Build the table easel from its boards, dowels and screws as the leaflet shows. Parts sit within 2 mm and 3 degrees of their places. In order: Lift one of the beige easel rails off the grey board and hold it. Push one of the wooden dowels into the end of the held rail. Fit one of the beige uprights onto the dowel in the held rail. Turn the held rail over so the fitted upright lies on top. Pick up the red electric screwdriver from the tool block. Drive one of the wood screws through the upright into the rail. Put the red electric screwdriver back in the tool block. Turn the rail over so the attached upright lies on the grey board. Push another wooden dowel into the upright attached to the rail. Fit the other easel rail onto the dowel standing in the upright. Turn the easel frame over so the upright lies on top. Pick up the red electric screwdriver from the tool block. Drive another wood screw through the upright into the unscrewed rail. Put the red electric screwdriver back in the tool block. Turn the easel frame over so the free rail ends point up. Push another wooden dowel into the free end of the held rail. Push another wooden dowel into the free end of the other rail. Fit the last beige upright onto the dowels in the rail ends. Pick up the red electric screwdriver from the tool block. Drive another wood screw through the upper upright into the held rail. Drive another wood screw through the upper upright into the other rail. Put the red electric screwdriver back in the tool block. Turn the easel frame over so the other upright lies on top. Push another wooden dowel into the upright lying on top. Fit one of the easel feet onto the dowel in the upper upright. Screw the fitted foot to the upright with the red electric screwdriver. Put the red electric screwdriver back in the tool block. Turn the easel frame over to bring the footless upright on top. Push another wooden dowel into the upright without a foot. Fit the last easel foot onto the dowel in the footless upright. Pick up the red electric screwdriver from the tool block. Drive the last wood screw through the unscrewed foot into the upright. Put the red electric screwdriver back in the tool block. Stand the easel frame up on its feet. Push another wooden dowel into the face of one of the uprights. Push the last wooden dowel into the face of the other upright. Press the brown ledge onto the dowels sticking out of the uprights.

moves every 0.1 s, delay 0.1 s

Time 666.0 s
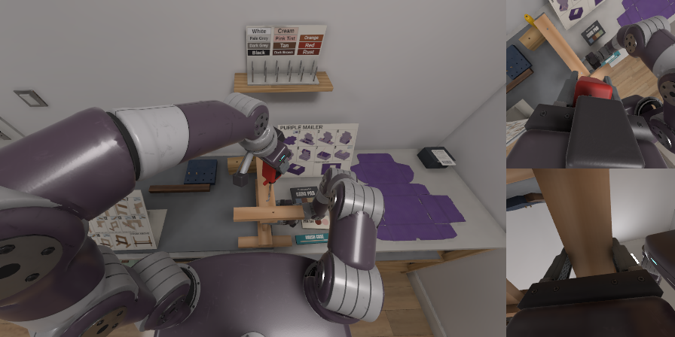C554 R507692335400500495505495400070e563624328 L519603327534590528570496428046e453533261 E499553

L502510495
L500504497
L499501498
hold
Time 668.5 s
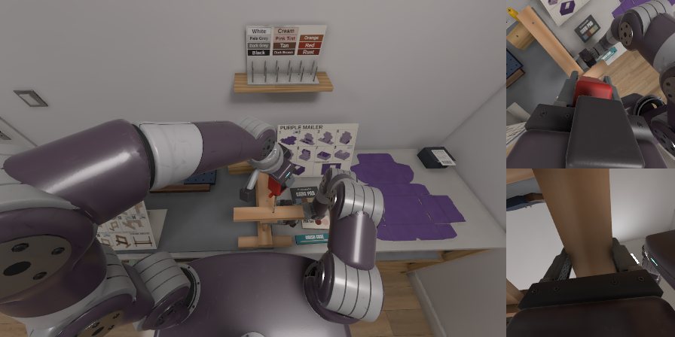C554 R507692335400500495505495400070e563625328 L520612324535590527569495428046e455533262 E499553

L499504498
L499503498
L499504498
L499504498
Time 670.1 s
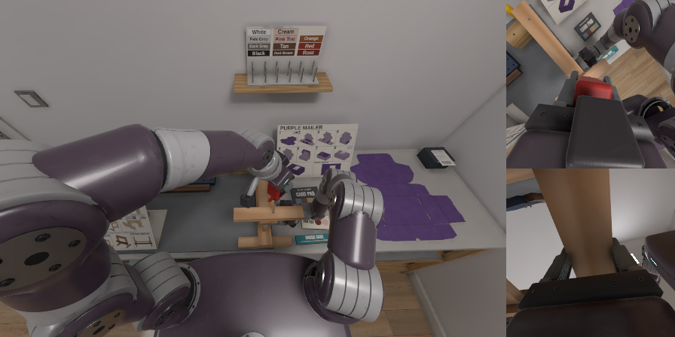C554 R508692335400500495505495400070e563625328 L520617324535590527569495428046e456534263 E499553

hold
L499500498
L499503498
L499506497
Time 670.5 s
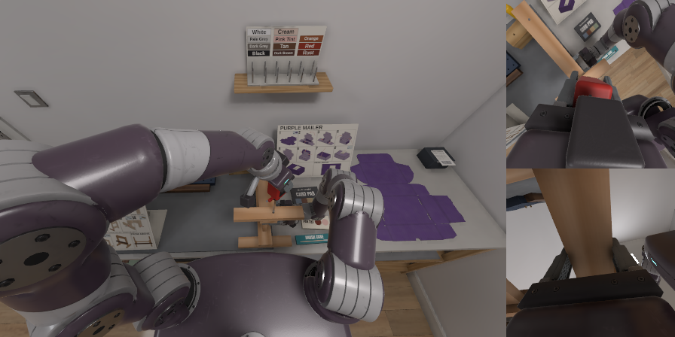C554 R508692335400500495505495400070e563625328 L520617324535590527569495428046e456534263 E499553

L498508497
L498508497
L498509497
L498509497499501501500
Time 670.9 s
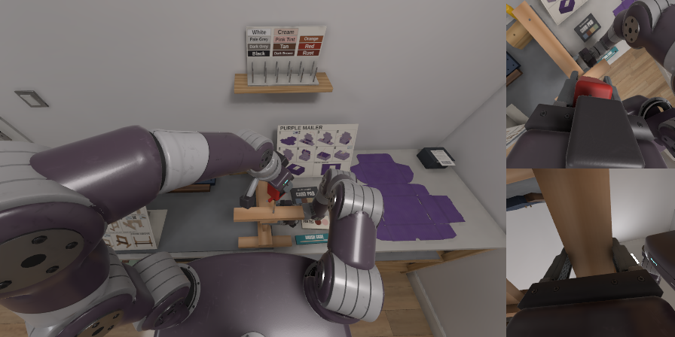C554 R508692335400500495505495400070e564625328 L520617324536589528569495428046e456534263 E499553

hold
hold
hold
hold
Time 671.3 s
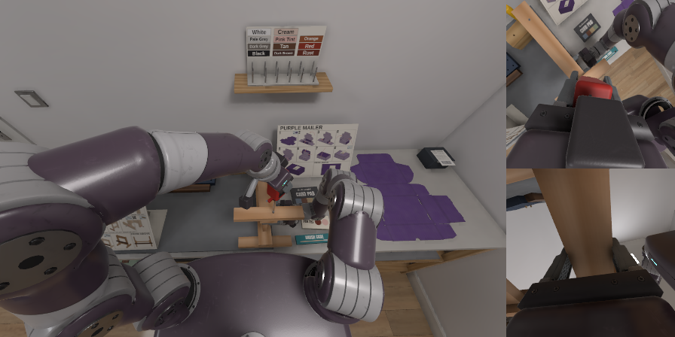C554 R508692335400500495505495400070e564625328 L520617324536589528569495428046e456534263 E499553

L499509497
hold
hold
hold
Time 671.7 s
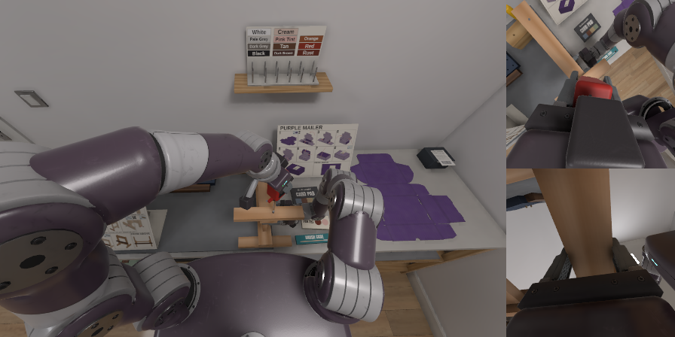C554 R508692335400500496504495400070e564625328 L520617324536589528569495428046e456534263 E499553

L499509498
hold
hold
L499508497
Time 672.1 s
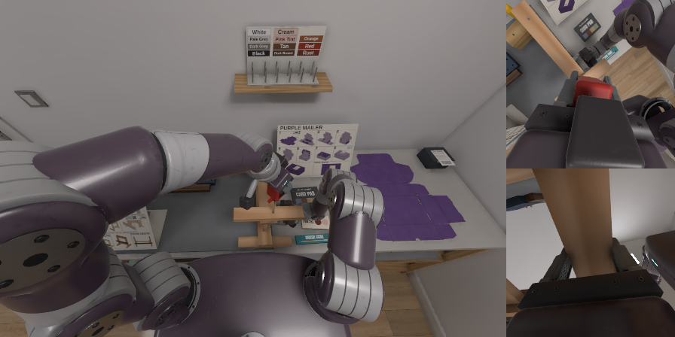C554 R508692335400500496504495400070e564625328 L520618324536589528569495428046e456534263 E499553

L499508497
L499509497
hold
hold
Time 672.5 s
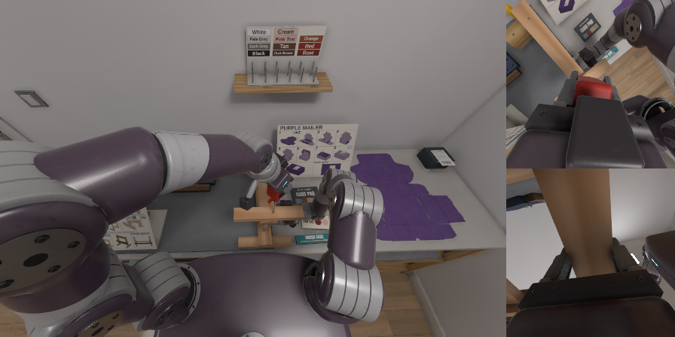C554 R508692335400500496504495400070e564625328 L520618324536589528569495428046e456534263 E499553

hold
L499509497
hold
hold
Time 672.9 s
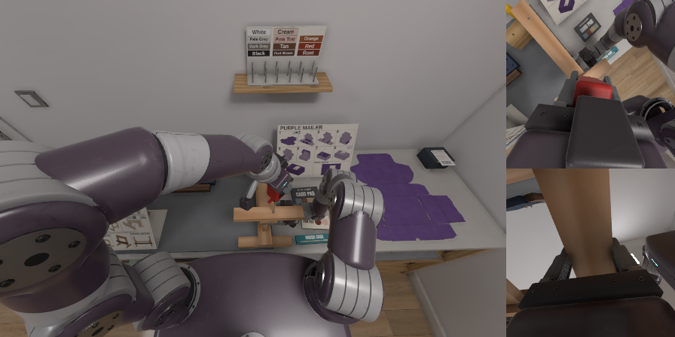C554 R508692335400500496504495400070e564625328 L520618324536589528569495428046e456534263 E499553

hold
hold
L499509497
hold
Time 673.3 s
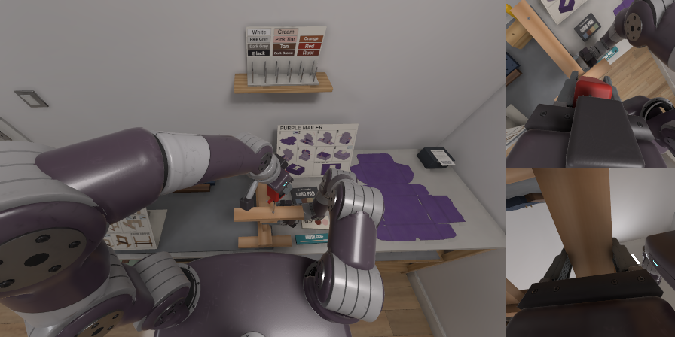C554 R508692335400500496504495400070e564625328 L520619324536589528569495428046e456534263 E499553

hold
hold
L499509497
hold
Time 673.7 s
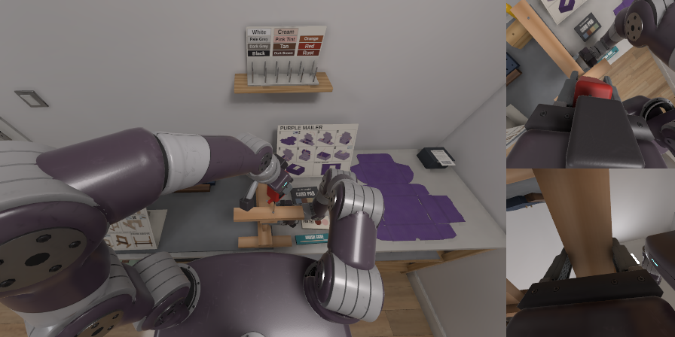C554 R508692335400500496504495400070e564625328 L520619324536589528569495428046e456534263 E499553

hold
hold
L499509497
hold
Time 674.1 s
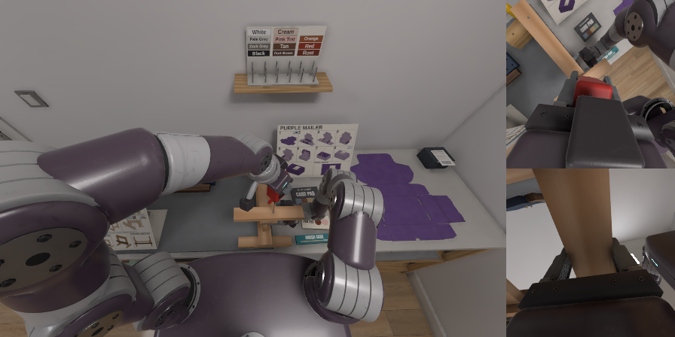C554 R508692335400500496504495400070e564625328 L520619324536589528569495428046e456534263 E499553

hold
L499509497
hold
hold
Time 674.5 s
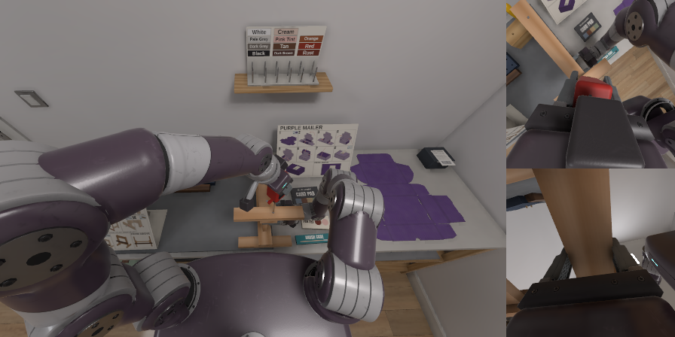C554 R508692335400500496504495400070e564625328 L520619324536589528569495428046e456534263 E499553

hold
L499509497
hold
hold
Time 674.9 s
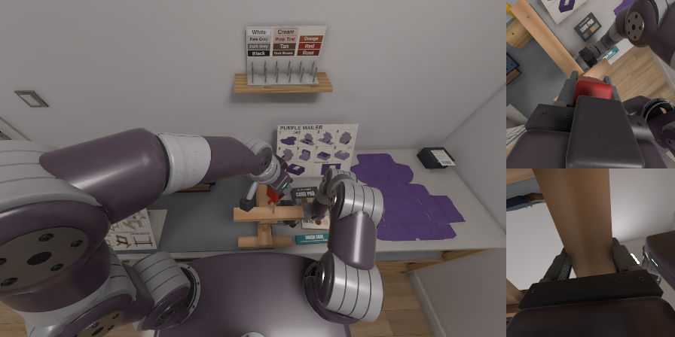C554 R508692335400500496504495400070e564625328 L520619324536589528569495428046e456534263 E499553

L499509497
hold
hold
L499509497
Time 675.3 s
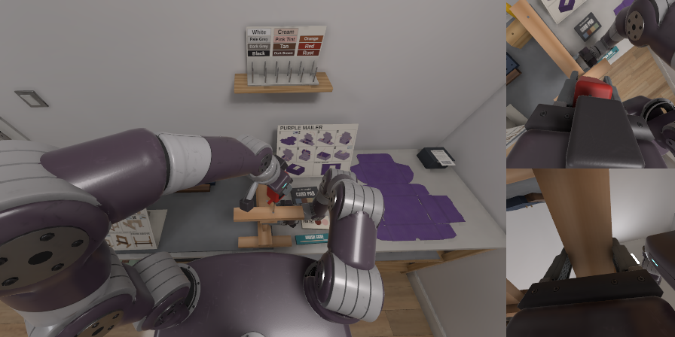C554 R508692335400500496504495400070e564625328 L519620324536589528570495428046e456534264 E499553

hold
hold
hold
hold
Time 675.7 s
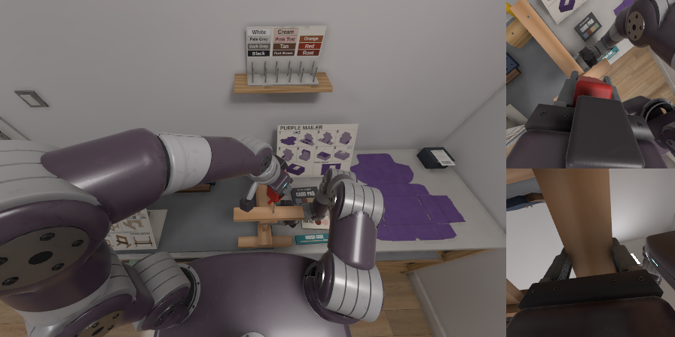C554 R508692335400500496504495400070e564625328 L519620324536589528570495429046e456534264 E499553

hold
L499510497
hold
L499509497
hold
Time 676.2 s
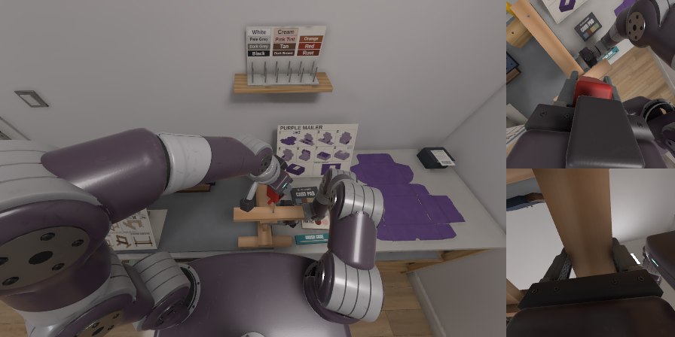C554 R508692335400500496504495400070e564625328 L519620324536589528570495429046e456534264 E499553

hold
hold
hold
hold
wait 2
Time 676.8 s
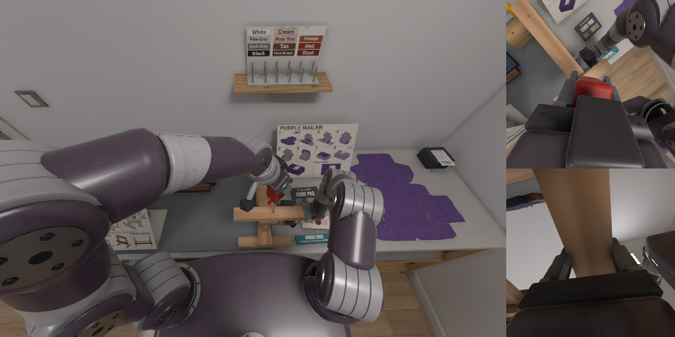C554 R508692335400500496504495400070e564625328 L519620324536589528570495429046e456534264 E499553

hold
hold
hold
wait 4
L500504498
